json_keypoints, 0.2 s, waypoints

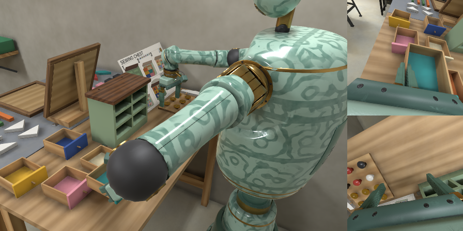R 510 -157 138, 0 0 -100, 0 100 0, 110. L 343 392 101, 76 5 -65, 8 -100 2, 4. Base. Camera -166 798 716, 49 -72 -49, -81 -59 5
{"right": {"points": [509.8, -156.7, 258.1, 509.7, -221.7, 138.2, 509.7, -91.7, 138.1]}, "left": {"points": [251.5, 385.8, 178.2, 343.9, 379.6, 101.0, 341.9, 404.0, 100.5]}, "base": [0.0, 0.0, 0.000]}

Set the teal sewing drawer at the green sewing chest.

{"right": {"points": [510.0, -156.9, 258.1, 509.9, -221.9, 138.1, 509.9, -91.9, 138.1]}, "left": {"points": [265.2, 334.3, 186.2, 358.6, 329.2, 110.5, 357.1, 349.2, 109.9]}, "base": [0.0, 0.1, 0.000]}
